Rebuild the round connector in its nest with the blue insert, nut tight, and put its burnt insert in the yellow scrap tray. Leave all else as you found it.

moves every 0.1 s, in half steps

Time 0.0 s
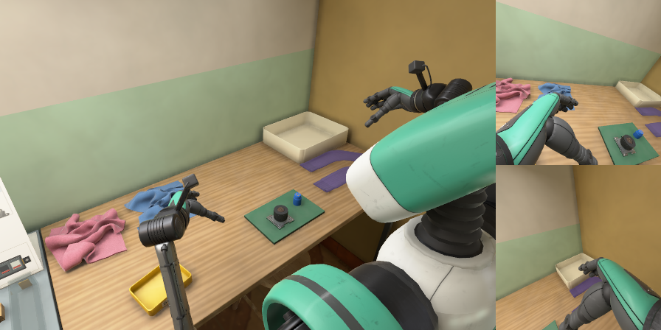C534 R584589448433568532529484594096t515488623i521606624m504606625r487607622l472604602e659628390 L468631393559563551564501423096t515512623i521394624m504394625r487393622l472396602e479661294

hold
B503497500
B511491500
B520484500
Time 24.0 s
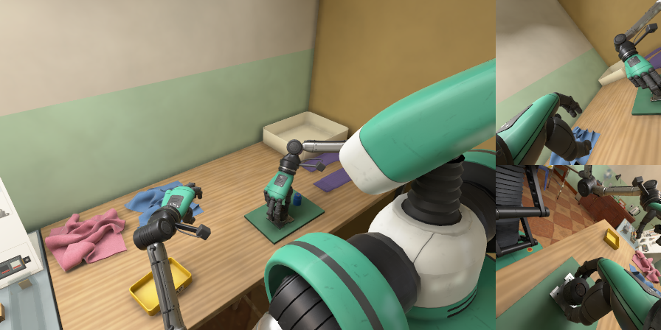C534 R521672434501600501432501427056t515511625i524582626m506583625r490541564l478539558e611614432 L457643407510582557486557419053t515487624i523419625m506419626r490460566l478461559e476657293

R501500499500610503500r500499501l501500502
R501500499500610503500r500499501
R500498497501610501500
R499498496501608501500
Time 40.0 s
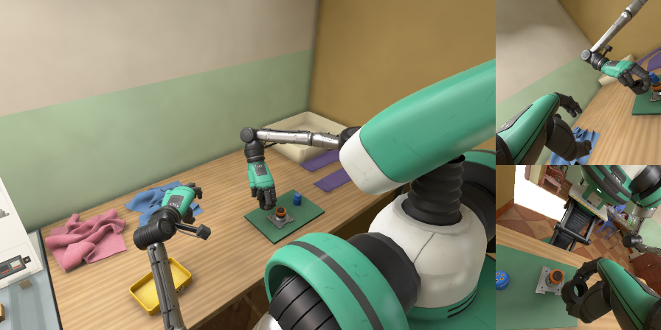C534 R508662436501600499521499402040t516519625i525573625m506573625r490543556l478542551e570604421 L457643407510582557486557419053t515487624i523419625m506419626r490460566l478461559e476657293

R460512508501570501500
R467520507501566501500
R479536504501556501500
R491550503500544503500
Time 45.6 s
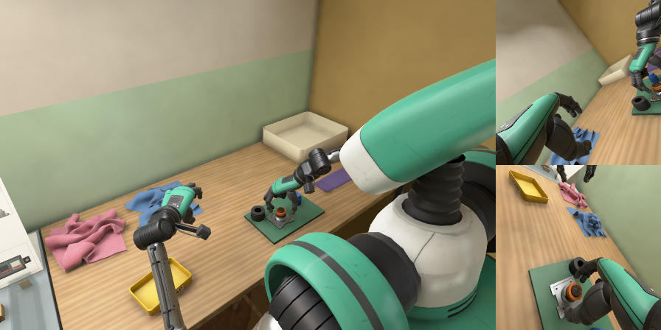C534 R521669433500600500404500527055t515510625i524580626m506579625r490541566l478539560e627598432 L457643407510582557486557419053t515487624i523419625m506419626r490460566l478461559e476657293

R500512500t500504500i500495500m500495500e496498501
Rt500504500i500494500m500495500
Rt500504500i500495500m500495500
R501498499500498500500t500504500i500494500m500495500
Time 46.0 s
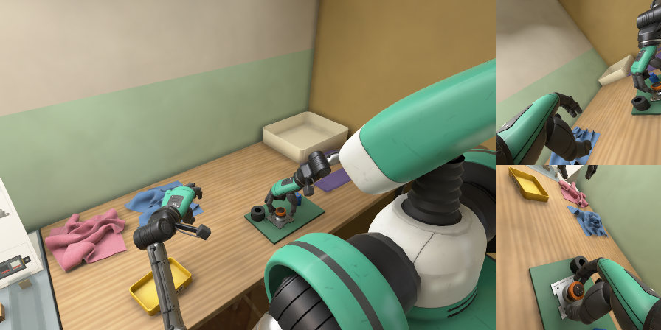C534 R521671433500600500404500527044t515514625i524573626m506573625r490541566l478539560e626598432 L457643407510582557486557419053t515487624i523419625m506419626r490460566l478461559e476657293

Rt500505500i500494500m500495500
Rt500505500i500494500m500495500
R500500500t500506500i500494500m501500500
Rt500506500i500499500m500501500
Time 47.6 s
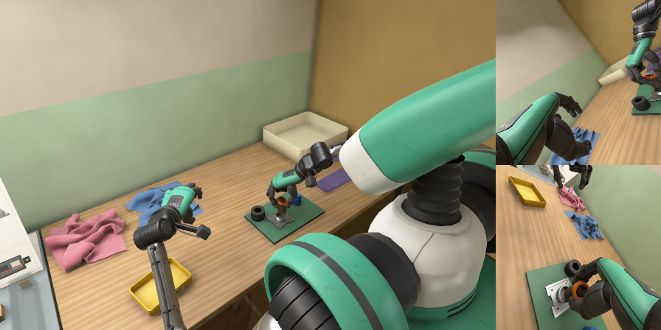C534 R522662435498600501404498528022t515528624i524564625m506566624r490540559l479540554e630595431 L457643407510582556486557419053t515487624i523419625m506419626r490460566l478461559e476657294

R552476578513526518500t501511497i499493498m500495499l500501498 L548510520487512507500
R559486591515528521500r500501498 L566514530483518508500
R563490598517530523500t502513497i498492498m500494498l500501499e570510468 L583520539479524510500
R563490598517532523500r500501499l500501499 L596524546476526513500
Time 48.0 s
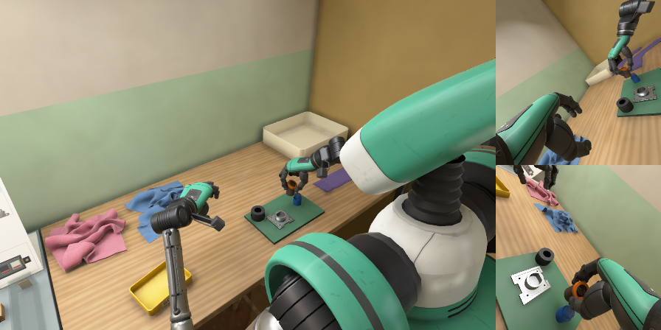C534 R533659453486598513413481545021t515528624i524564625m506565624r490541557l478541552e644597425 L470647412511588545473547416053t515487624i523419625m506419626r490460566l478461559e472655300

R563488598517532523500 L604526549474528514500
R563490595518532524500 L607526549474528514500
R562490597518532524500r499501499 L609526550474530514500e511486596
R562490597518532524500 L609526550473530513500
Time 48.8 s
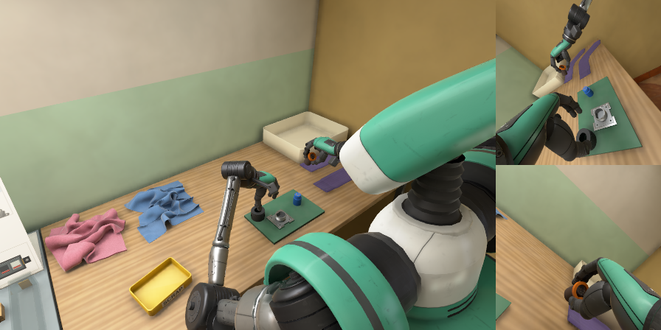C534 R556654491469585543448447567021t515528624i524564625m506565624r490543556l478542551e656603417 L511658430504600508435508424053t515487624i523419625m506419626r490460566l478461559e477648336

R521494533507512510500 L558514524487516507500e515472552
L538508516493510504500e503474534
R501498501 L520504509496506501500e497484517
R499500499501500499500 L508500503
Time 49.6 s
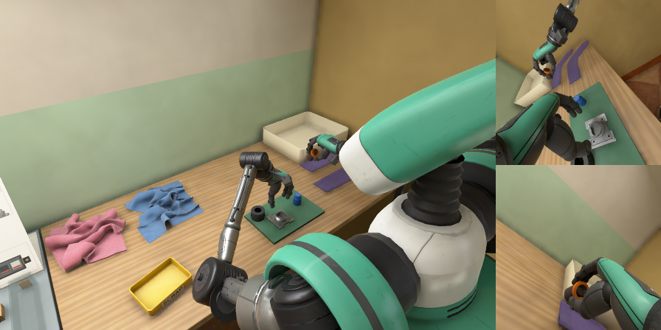C534 R558654496468582548454443568021t515528624i524564625m506565624r490543556l478542551e657604416 L521661434500600500429500430053t515487624i523419625m506419626r490460566l478461559e479643345

L511530494t500494500i500505500m500505499e486498486
L511540494501500499500i500505500m500505500e490504484
L507540496t500496500i500505500m500504500
L503532497t500497500i500504500m500504500
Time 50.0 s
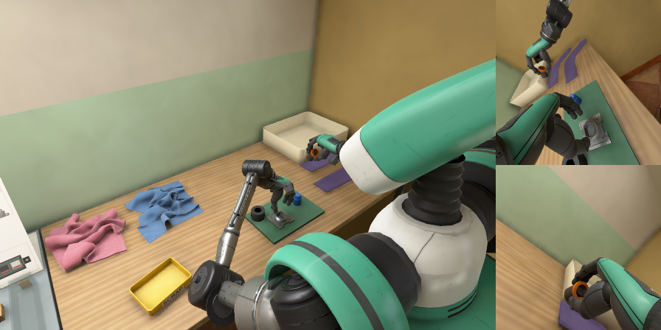C534 R558654496468582547453443568021t515528624i524564625m506565624r490543556l478542551e657604416 L522667433500600500429500430042t515481624i523425625m506424625r490460566l478461559e477643342

L501520499t500497500i500504500m500504500
L500510500t500497500i500504500m500504500
Lt500497500i500504500m500504500
Lt500497500i500504500m500504500
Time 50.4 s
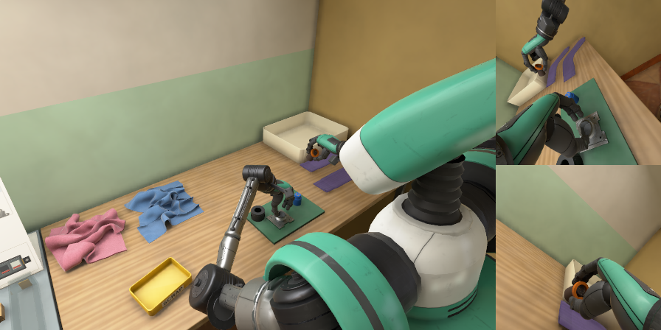C534 R558654496468582547453443568021t515528624i524564625m506565624r490543556l478542551e656604416 L523671433500600500429500430033t515478624i523430625m506429625r490460566l478461559e478644342

Lt500497500i500504500m500504500
Lt500497500i500504500m500504500
Lt500497500i500504500m500504500
Lt500496500i500504500m500504500
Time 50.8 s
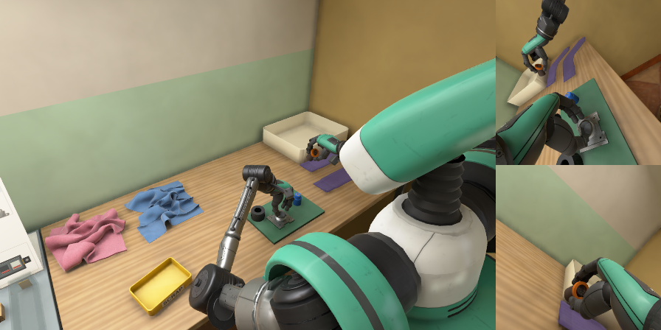C534 R558654496468582547453443568021t515528624i524564625m506565624r490543556l478542551e657604416 L523671433500600500429501430025t515475624i523435625m506434625r490460566l478461559e478644342

Li500504500m500504500
Lt499496500i500504500m500504500
Rm499493497 Lt499496500i500504500m500504500
Lt500496500i500505500m500504500
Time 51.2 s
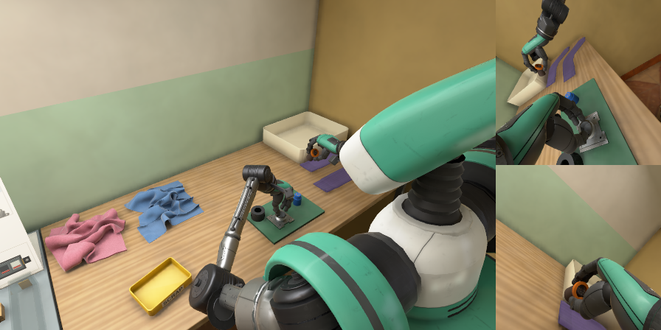C534 R558654496468582547453443568021t515528624i524564625m506565624r490543556l478542551e657604416 L523670433500600500429501430015t515470624i523440625m506439625r490460566l478461559e478644342

L499498499500498500500t500496500i500505500m500504500
Lt500496500i500505500m500504500
Lt500496500i500505500m500504500
Lt500496500i500505500m500504500
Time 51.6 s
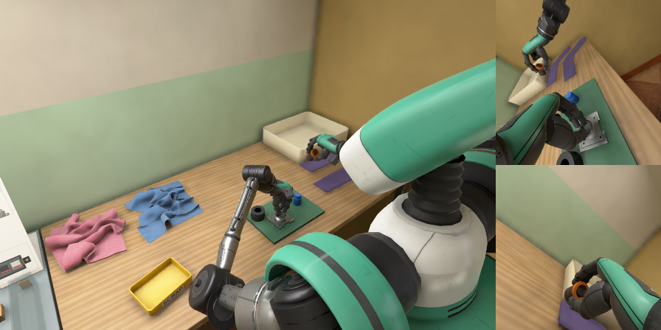C534 R558654496468582547453443568021t515528624i524563625m505564624r490543556l478542551e657604416 L522670433500600500430501429005t515465624i524446626m506444625r490460566l478461559e478644341

Lt500496500i500504500m500504500
Lt500496500m500504500
Lt500496500
Lt499500500i500496500m500496500
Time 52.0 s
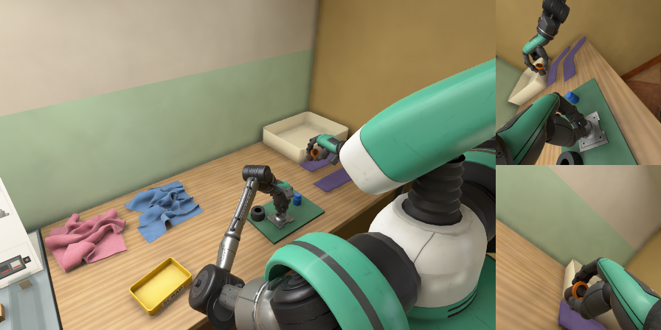C534 R558654496468582547453443568021t515528624i524563625m505564624r490543556l478542551e657604416 L522670433500600500430500429000t515461624i524449626m506449625r490460566l478461559e478644341

L500488500t500507500i500489500m500490500
L500472500t500513500i500484500m500485500
L496452499t500517500i500482500m500483500
L487442493504496499500t500518500i500482500m500482500
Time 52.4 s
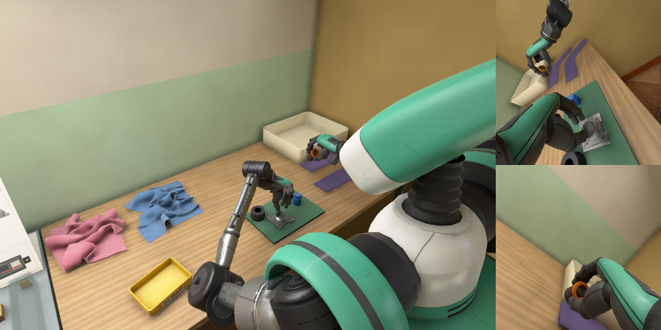C534 R558654496468582547453443568021t515528624i524563625m505564624r490543556l478542551e657604416 L522665433500600500430501429023t515472624i524434626m506434625r490460566l478461559e477643342

R494498494499500499500 L459446481510490496500t500516500i500485500m500485500
R486500486494498497500 L427458466517482492500
R475502474490498493500 L404468457521476487500t500505500
R466504466487496490500 L397474453523474486500
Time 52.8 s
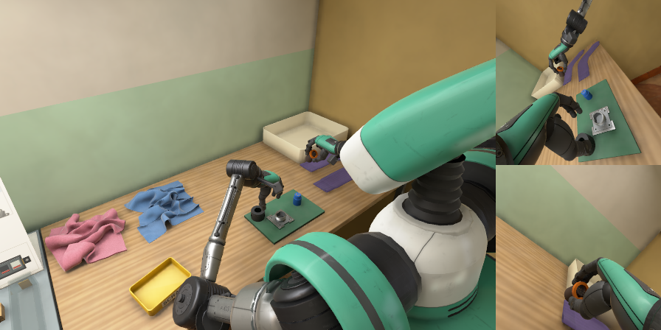C534 R556654493469584544452446569021t515528624i524563625m505564624r490543556l478542551e656604417 L510656428505599511438512422053t515487624i524419626m506419625r490460566l478461559e469644331

R454506456483496486500e477488520 L394478453524474487500
R445510447480494483500e464486527 L394478453524474487500
R437510439476494481500e453484532 L396480454524474487500
R433512434475492480500 L396478454524474487500
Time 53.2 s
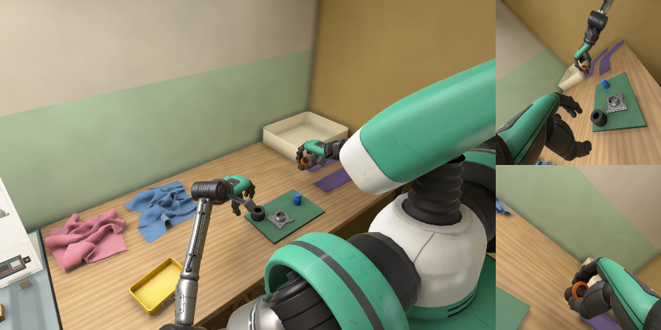C534 R546656483477592531444461573021t515528624i524563625m505564624r490543556l478542551e649602422 L489651419510595530456531416054t515488624i524419626m506419625r490460566l478461559e463647310

R430514432473492479500 L397480453524474487500
R428512433473492479500 L396478454524474487500
R430512434473494479500 L404482457523474489500
R430512434475494480500t500513497 L414484461520478489500
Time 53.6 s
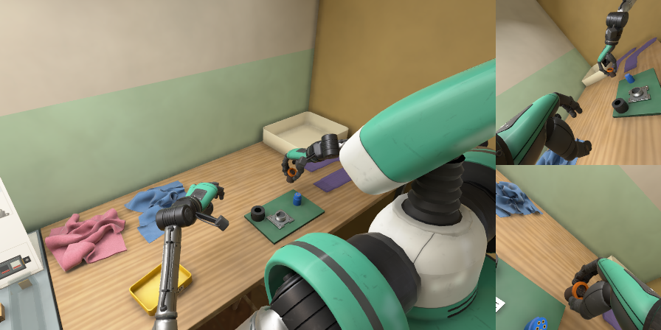C534 R532660468490599513436484575021t515528624i524563625m505564624r490543556l478542551e635600429 L468647411511587547475549416054t515488624i524419626m506419625r490460566l478461559e463646291

R437516439477494483500e426492522 L431486470516482490500
R445522444485496487500e432494516 L446490477511486494500e516508473
R458526454492498491500 L470494487506492497500e511508486
R468530464 L489498494
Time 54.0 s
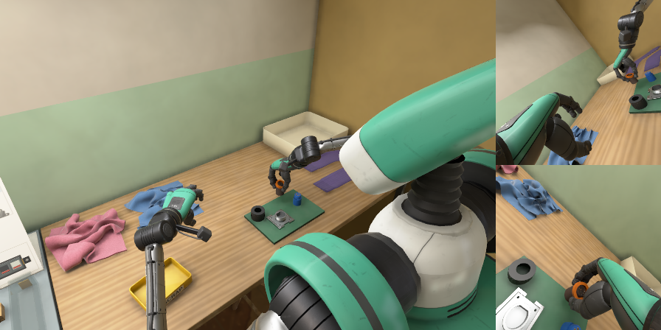C534 R521664456500600501433500574021t514528624i524563625m505564624r490543556l478542551e622599433 L457645406510582556486557419054t515488624i524419626m506419625r490460566l478461559e466647284

R479524476
R487516484 L500500500500500500500
R494508491
hold
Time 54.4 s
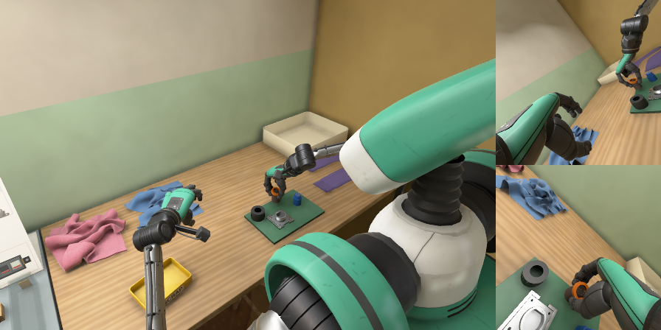C534 R518668453500600500433500574021t514528624i524563625m505564624r490543556l478542551e618601433 L456644406510582556486557419054t515488624i524419626m506419625r490460566l478461559e466647284

hold
R500498500
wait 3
R500502500
R500508500
R501512499
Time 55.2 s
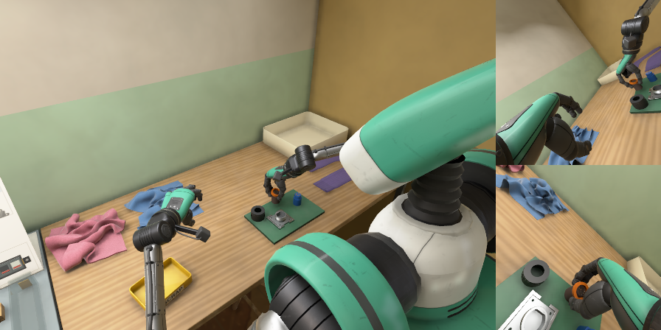C534 R517669453500600500433500574021t514528624i524563625m505564624r490543556l478542551e618602433 L457644406510582556486557419054t515488624i524419626m506419625r490460566l478461559e466647284

R501512499
R500510500
R500510500
R500510500
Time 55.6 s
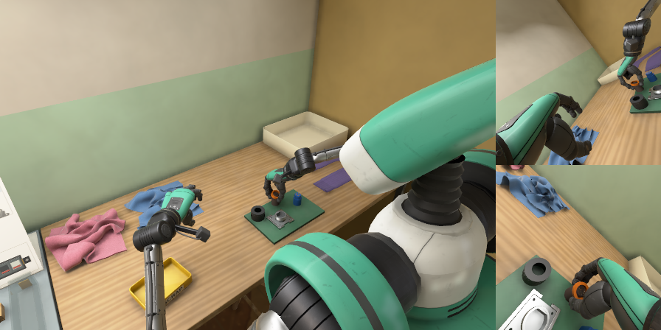C534 R517672453500600500433500574021t514528624i524563625m505564624r490543556l478542551e618603433 L457644406510582556486557419054t515488624i524419626m506419625r490460566l478461559e466647284

R500508500
R500506500
R500504500
hold
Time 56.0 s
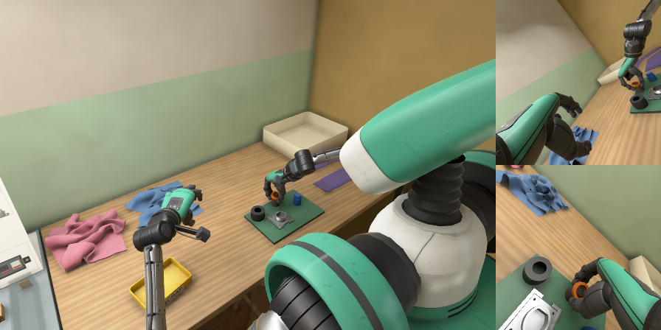C534 R517673453500600500433500574021t514528624i524563625m505564624r490543556l478542551e617603433 L457644406510582556486557419054t515488624i524419626m506419625r490460566l478461559e466647284

hold
R500500500
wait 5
Rt501507498i500497499m500497499
Rt500501500i500499500m500499500
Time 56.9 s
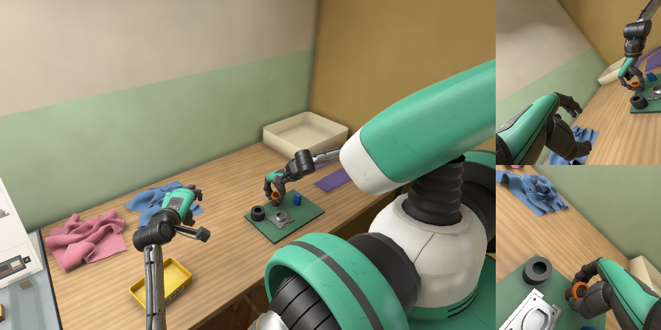C534 R517673453500600500433500574021t514527624i524563625m505564624r490543556l478542551e617603433 L457644406510582556486557419054t515488624i524419626m506419625r490460566l478461559e466647284

R501500499500498500500t500499500i500501500m500501500
Rt500499500i500502500m500502500
R500500500t500498500i500503500m500503500
Rt500498500i500503500m500503500
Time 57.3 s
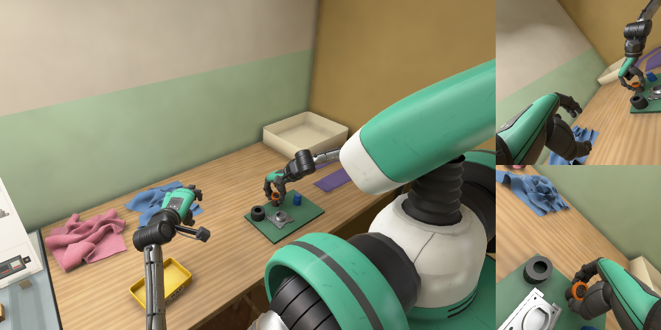C534 R518673452500600500433500574026t514525625i524565625m505566624r490543556l478542551e618603433 L457644406510582556486557419054t515488624i524419626m506419625r490460566l478461559e466647284

R503496500t500493500i500510500m500509501r500499504l501498502
R504492499t501492500i500511500m500510501l500499503
R506490500m501507501r501497504l501498506
R506492500r500499505l500499504
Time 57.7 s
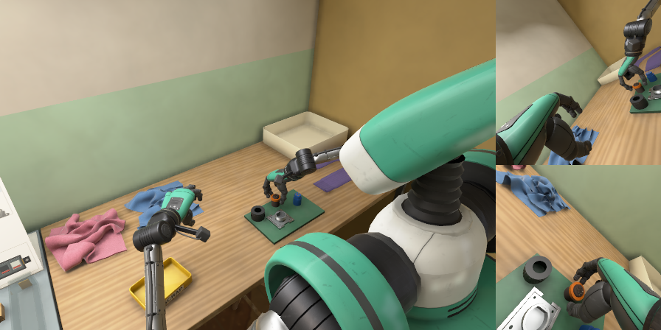C534 R518672452500600500432500574044t515518625i524576626m506576625r490541560l478540554e618603433 L457644406510582556486557419054t515488624i524419626m506419625r490460566l478461559e466647284

Rr500499505
Rm500501500r500500504l500500502
hold
Rr500500502
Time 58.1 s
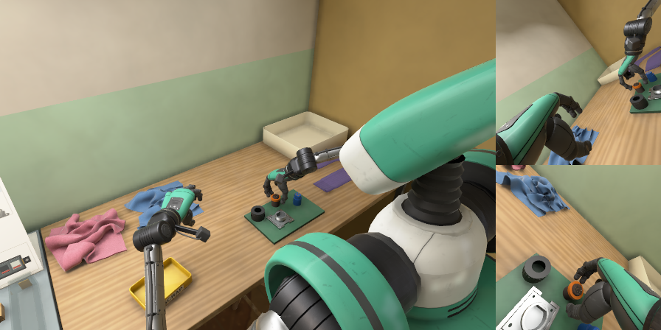C534 R519671453500600500433500574046t515516625i524577625m506577625r490540566l478540558e619603433 L457644406510582556486557419054t515488624i524419626m506419625r490460566l478461559e466647284

Rr500500501l501500501
Rt500506500i500495500m500495500l501499502
R500498500
R500498503i500495500m500495500
R500498503500502500500t500505500i500495500m500495500
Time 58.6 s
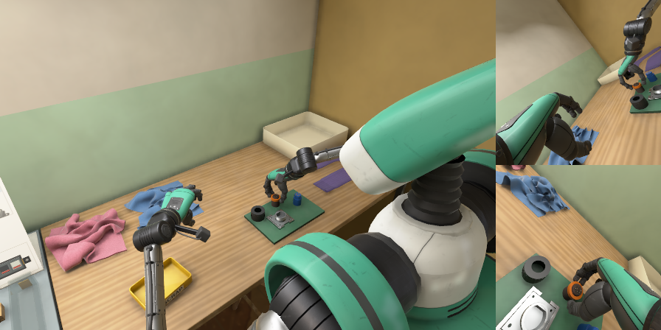C534 R519671453500600500433500574035t515522625i524572625m506572625r490540566l479539560e619603433 L457644406510582556486557419054t515488624i524419626m506419625r490460566l478461559e466647284

R500500500t500504500i500495500m500495500
Rt500505500i500494500m500495500
Rt500500499i500499500m500495500
Rt500506498i499497499m500499499l500500499
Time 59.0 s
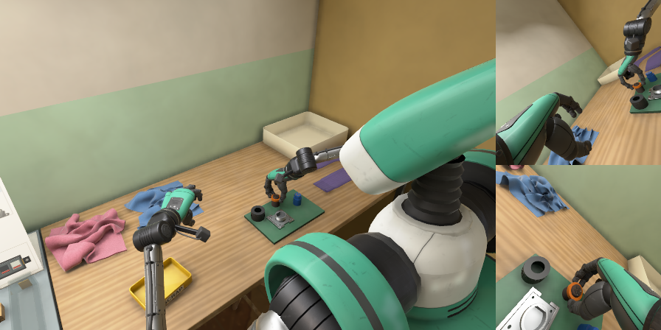C534 R518671453500600500433500574030t515523625i524569626m506568626r490540566l479539560e619603433 L457644406510582556486557419054t515488624i524419626m506419625r490460566l478461559e466647284

Rt501512497i499495498m500497498r500500497l500500498
Rt501517496i499493498m500495498l501500497
Rt501515497r500500497
Rm500494498r500500497l501501497
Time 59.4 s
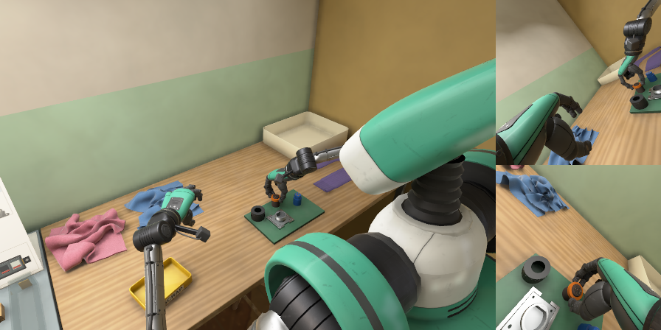C534 R519671453500600500433500574028t515526624i524568625m506568625r490540563l479539557e619603433 L457644406510582556486557419054t515488624i524419626m506419625r490460566l478461559e466647284

R500498500500498500500r500500497
Rr500500497l500500498
Rr500500497l500500498
hold
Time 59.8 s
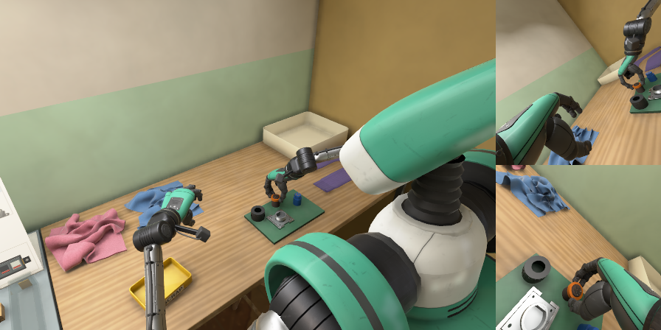C534 R519671453500600500432500574028t515526624i524568625m506568625r490540559l479539554e619603433 L457644406510582556486557419054t515488624i524419626m506419625r490460566l478461559e466647284

R500500500r500501497l500501498
hold
hold
R500490500t502514497r499501499l500501499
R500480500
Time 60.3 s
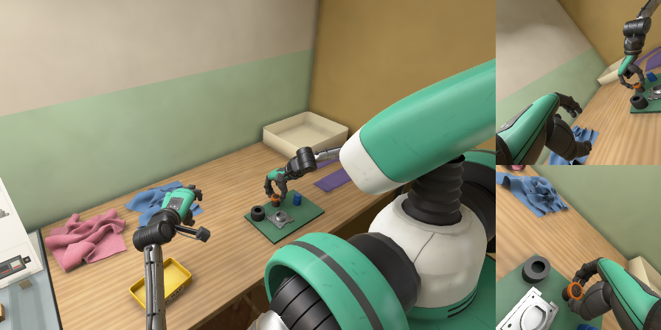C534 R518670453500600500432500574028t515526624i524568625m506568625r490541557l479541552e619603433 L457644406510582556486557419054t515488624i524419626m506419625r490460566l478461559e466647284

R501462501
R508452506501500501500r500502499l500501499 L503500500
R527452524508502509500 L515502510496500501500
R549464547515506513500 L530506521493502501500
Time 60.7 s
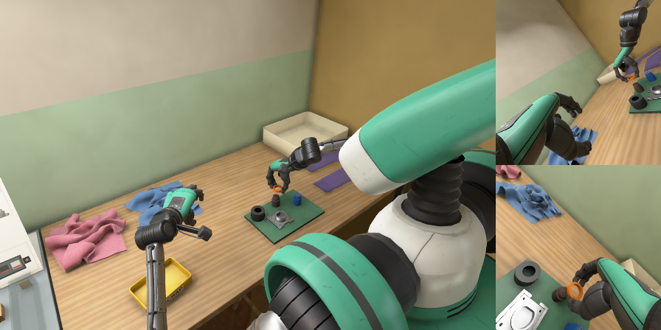C534 R522661456497600504433495574028t515526624i524568625m506568625r490543556l478542551e623600432 L458645407510583555486555418054t515488624i524419626m506419625r490460566l478461559e466647284

R569476567521506519500e581496479 L548510537487502504500
R579484577525506520500 L562516549484504504500
R583486581527508521500 L577518559480504506500
R583488581527508521500 L586522564477504505500
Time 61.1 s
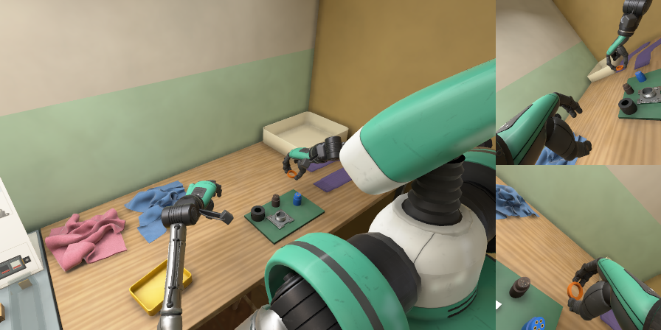C534 R537658472484596522440473575028t515526624i524568625m506568625r490543556l478542551e640601427 L471649417509589544482545412054t515488624i524419626m506419625r490460566l478461559e464648295

R583486581527508521500 L590522569476504507500
R583488581527508521500 L591522570476506507500
R574490575525508520500 L593522569477506505500
R565492566521506519500 L593522569477506505500
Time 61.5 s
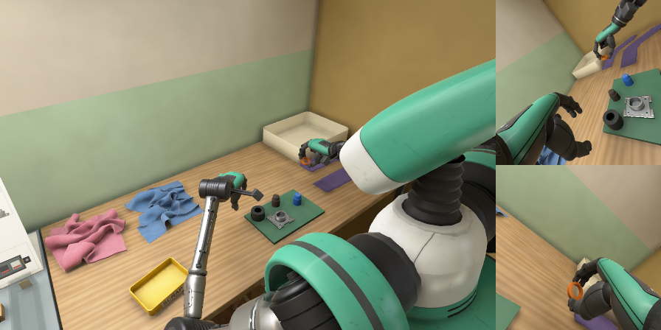C534 R552655489472587540449452571028t515526624i524568625m506568625r490543556l478542551e653603419 L490654430506596528476528407054t515488624i524419626m506419625r490460566l478461559e467649317

R552492553517504514500 L591524570477506505500
R539494537514504511500 L591524570476504507500
R522496520 L591524567477504505500
L589520564479506504500e542460594
